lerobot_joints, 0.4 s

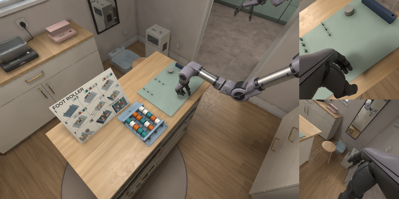R joints -30 114 127 40 -34 81, 487 -386 1201, 0 0 -100, 100 0 0, 96, tips 15 -12 123, 26 105 124, 5 106 125, -16 106 122, -40 102 103. L joints 23 9 73 15 -93 -3, 485 315 921, -56 -9 -82, -83 9 55, 37, tips 15 -21 124, 23 -73 125, 5 -73 125, -11 -40 66, -27 -37 59. Torso joints 782. Base. Camera 228 1024 1837, 38 -44 -81, -76 -65 0
{"right_j1.pos": -30.3, "right_j2.pos": 113.8, "right_j3.pos": 126.7, "right_j4.pos": 39.7, "right_j5.pos": -33.6, "right_j6.pos": 80.9, "right_grip.pos": 100, "right_thumb_x.pos": 15.0, "right_thumb_y.pos": -12.1, "right_thumb_z.pos": 123.1, "right_index_x.pos": 25.9, "right_index_y.pos": 105.4, "right_index_z.pos": 124.4, "right_middle_x.pos": 5.0, "right_middle_y.pos": 106.3, "right_middle_z.pos": 125.3, "right_ring_x.pos": -16.1, "right_ring_y.pos": 106.2, "right_ring_z.pos": 121.7, "right_little_x.pos": -39.7, "right_little_y.pos": 102.0, "right_little_z.pos": 103.2, "left_j1.pos": 22.9, "left_j2.pos": 8.8, "left_j3.pos": 72.9, "left_j4.pos": 15.4, "left_j5.pos": -93.3, "left_j6.pos": -3.4, "left_grip.pos": 39, "left_thumb_x.pos": 14.9, "left_thumb_y.pos": -21.0, "left_thumb_z.pos": 124.4, "left_index_x.pos": 22.9, "left_index_y.pos": -73.4, "left_index_z.pos": 125.4, "left_middle_x.pos": 5.0, "left_middle_y.pos": -73.2, "left_middle_z.pos": 125.2, "left_ring_x.pos": -11.3, "left_ring_y.pos": -40.1, "left_ring_z.pos": 66.0, "left_little_x.pos": -27.0, "left_little_y.pos": -37.4, "left_little_z.pos": 59.4, "t1.pos": 782.1, "forward.pos": 0.0, "left.pos": 0.0, "turn_left.pos": 0.0}

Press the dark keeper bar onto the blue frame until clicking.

{"right_j1.pos": -30.3, "right_j2.pos": 113.8, "right_j3.pos": 126.6, "right_j4.pos": 39.7, "right_j5.pos": -33.6, "right_j6.pos": 80.8, "right_grip.pos": 100, "right_thumb_x.pos": 15.0, "right_thumb_y.pos": -12.0, "right_thumb_z.pos": 123.1, "right_index_x.pos": 25.9, "right_index_y.pos": 105.4, "right_index_z.pos": 124.5, "right_middle_x.pos": 5.0, "right_middle_y.pos": 106.3, "right_middle_z.pos": 125.3, "right_ring_x.pos": -16.1, "right_ring_y.pos": 106.2, "right_ring_z.pos": 121.8, "right_little_x.pos": -39.7, "right_little_y.pos": 102.0, "right_little_z.pos": 103.2, "left_j1.pos": 25.8, "left_j2.pos": 3.7, "left_j3.pos": 69.9, "left_j4.pos": 22.2, "left_j5.pos": -93.7, "left_j6.pos": -25.8, "left_grip.pos": 40, "left_thumb_x.pos": 14.8, "left_thumb_y.pos": -20.7, "left_thumb_z.pos": 124.4, "left_index_x.pos": 22.9, "left_index_y.pos": -73.3, "left_index_z.pos": 125.5, "left_middle_x.pos": 5.0, "left_middle_y.pos": -72.5, "left_middle_z.pos": 125.3, "left_ring_x.pos": -11.3, "left_ring_y.pos": -40.1, "left_ring_z.pos": 66.8, "left_little_x.pos": -27.1, "left_little_y.pos": -36.8, "left_little_z.pos": 59.5, "t1.pos": 782.0, "forward.pos": 0.0, "left.pos": -0.2, "turn_left.pos": 0.0}
